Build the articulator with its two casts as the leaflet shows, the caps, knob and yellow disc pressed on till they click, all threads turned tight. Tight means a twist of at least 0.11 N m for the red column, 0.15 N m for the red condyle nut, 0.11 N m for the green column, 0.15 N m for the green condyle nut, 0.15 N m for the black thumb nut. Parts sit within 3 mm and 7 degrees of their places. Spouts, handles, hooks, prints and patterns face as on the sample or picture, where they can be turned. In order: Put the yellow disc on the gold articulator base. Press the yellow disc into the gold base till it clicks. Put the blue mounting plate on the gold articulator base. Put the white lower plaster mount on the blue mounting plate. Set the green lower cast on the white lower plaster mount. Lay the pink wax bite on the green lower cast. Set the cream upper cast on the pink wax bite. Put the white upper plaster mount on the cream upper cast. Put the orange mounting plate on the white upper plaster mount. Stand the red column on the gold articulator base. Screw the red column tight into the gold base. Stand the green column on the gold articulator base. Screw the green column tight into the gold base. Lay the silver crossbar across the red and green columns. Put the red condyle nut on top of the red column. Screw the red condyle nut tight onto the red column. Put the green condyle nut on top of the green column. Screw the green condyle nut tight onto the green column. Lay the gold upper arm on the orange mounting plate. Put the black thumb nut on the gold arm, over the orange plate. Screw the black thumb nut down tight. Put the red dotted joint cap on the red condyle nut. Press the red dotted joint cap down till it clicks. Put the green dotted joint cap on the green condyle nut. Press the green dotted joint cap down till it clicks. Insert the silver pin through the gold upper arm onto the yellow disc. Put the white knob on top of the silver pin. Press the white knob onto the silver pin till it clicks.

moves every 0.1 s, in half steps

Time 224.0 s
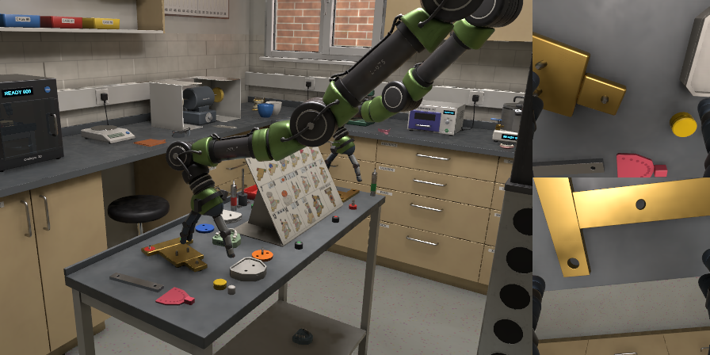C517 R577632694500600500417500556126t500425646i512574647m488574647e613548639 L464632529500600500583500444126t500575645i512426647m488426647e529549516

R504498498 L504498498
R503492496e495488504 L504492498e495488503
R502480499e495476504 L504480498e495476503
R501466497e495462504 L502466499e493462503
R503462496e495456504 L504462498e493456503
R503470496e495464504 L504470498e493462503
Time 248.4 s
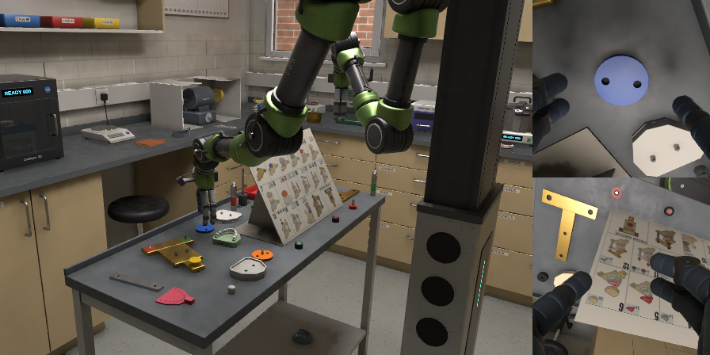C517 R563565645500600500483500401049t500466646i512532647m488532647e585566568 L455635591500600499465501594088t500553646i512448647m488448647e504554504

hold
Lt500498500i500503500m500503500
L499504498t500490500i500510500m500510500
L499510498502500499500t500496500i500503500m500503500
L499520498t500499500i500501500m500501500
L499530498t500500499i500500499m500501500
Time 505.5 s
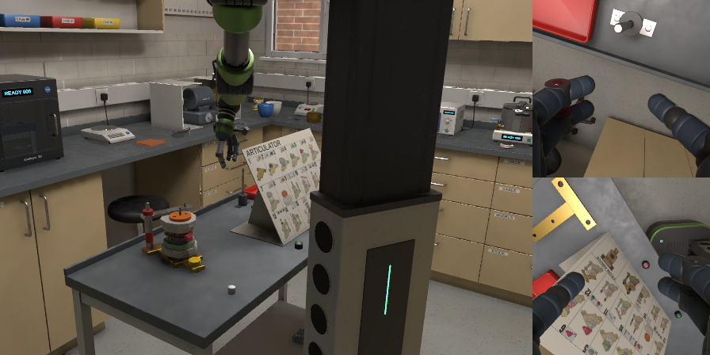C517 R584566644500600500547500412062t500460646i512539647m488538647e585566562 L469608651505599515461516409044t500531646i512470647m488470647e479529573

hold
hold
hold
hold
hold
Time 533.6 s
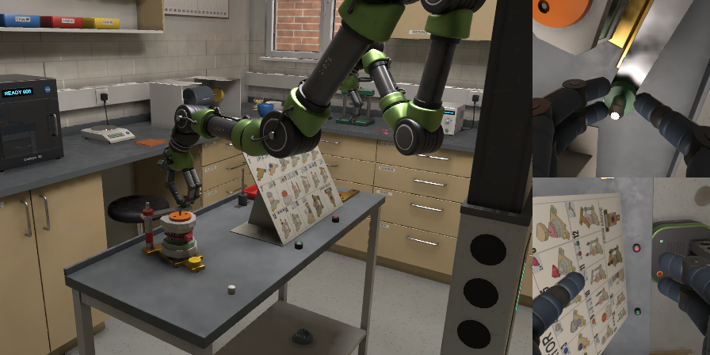C517 R563565635500600500585500448062t500460646i512539647m488538647e605566567 L444614565512599492416514553019t500519645i512483646m488482646e513551498

L502498495499392498500t500502500i500497500m500497500
L501498493500366500500t500502500
L499498494499356503500
L499496494499352503500
L502496495499352503500t500499499i500499500
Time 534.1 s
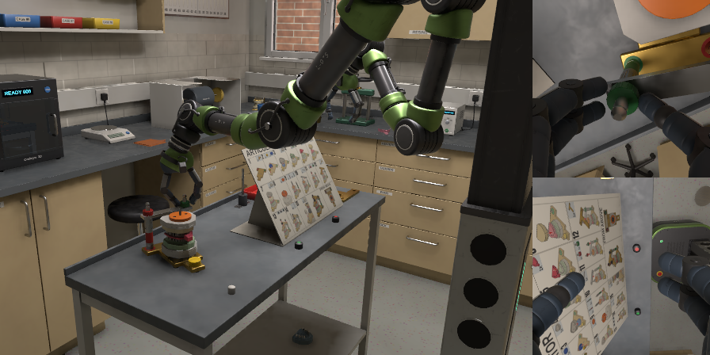C517 R563565636500600500585500448062t500460646i512539647m488538647e605566567 L445614564515599504405515473026t500523646i512480646m488480647e511547504

L502496495499352503500
L502496495498352501500
L502494495498354501500
L505494496500354500500
L505496496500354500500
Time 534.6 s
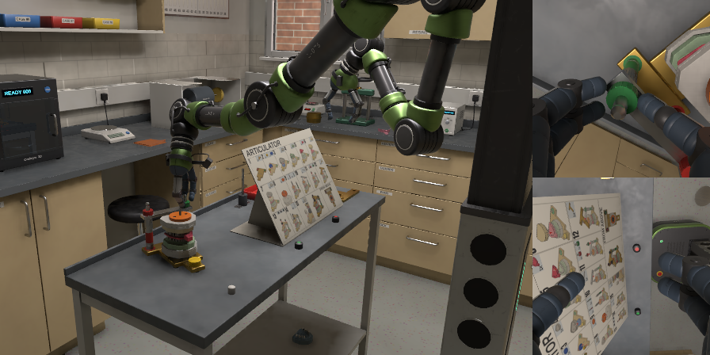C517 R563565636500600500585500448062t500460646i512539647m488538647e605566567 L445614564501599515490515402026t500522645i512479646m488479647e504537511

L505496496499352498500
L505496496499352498500
L505496497499352498500
L505498497499352498500
L504498498499352498500m500499500
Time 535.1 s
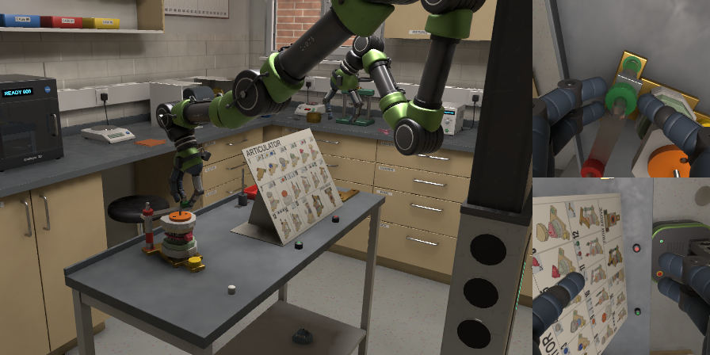C517 R563565636500600500585500448062t500460646i512539647m488538647e605566567 L445614565487599508582515446026t500522645i512479646m488479647e498532511

L504500498499352498500i500499500
L504500498499352498500t500500501
L502500499502352499500t500501501
L503500501502352499500
L502500499502354499500
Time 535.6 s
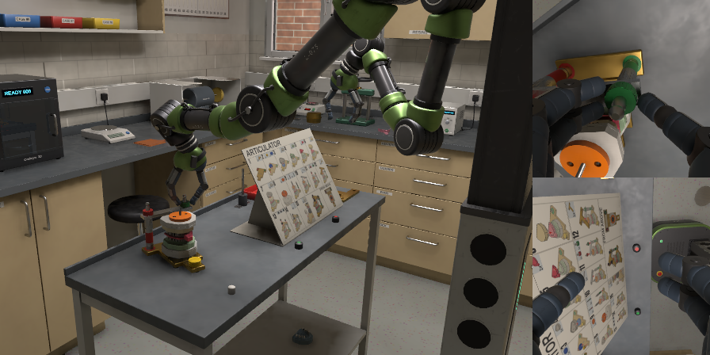C517 R563565635500600500585500448062t500460646i512539647m488538647e605566567 L445614565487599493586515548027t500523646i512479646m488478647e501541504

L500498500502356499500
L500498500502374499500
L500498500502400499500
L502500499503438501500
hold
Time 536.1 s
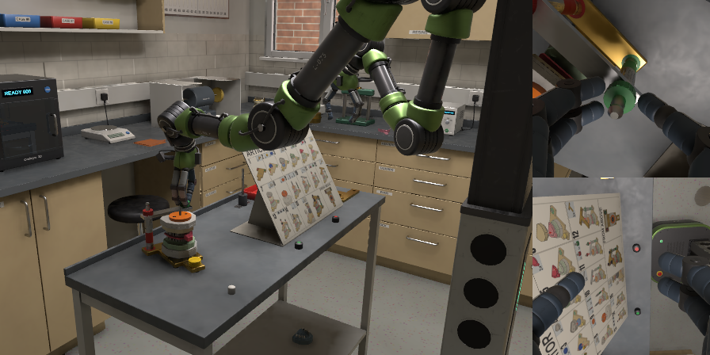C517 R563565635500600500585500448062t500460646i512539647m488538647e605566567 L445614565497599486521514597027t500523646i512479646m488478647e507548498

L504500498500490500500
hold
hold
L501498497
L501498497501508502500t500494500i500504500m500505500
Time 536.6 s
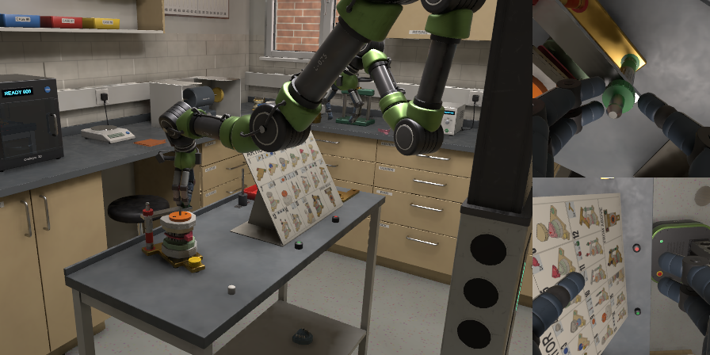C517 R563565636500600500585500448062t500460646i512539647m488538647e605566567 L445614565498599486517514597027t500523646i512479646m488478647e508548498

L503498496501522502500
L503498496500552500500i500504500m500505500
L504498494500592500500t500499499i500501500m500501500
L504498494500624500500t500496498i500503499m500502499
L504498494500640500500
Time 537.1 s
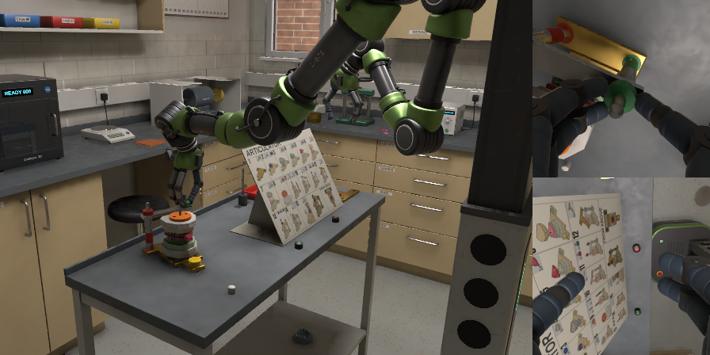C517 R563565636500600500585500448062t500460646i512539647m488538647e605566567 L445614565489599489566515573020t500519645i512481646m488483646e505545500

L505498496499646498500t500494498
L504498494501646497500i500503499m500502499
L502496495501648497500t500494498m500503499
L502496495499648498500
L502496495499648498500
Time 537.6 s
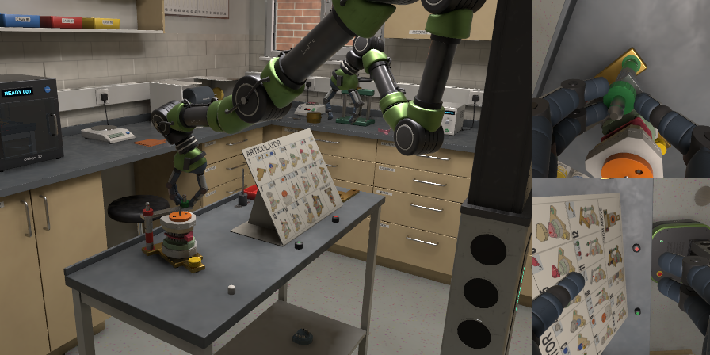C517 R563565635500600500585500448062t500460646i512539647m488538647e605566567 L445614564486599504596515476019t500518645i512482646m488482646e498535508

L499496494500648500500
L499496494500648500500
L498496496498648501500
L498496496498648501500
L498496496499648503500
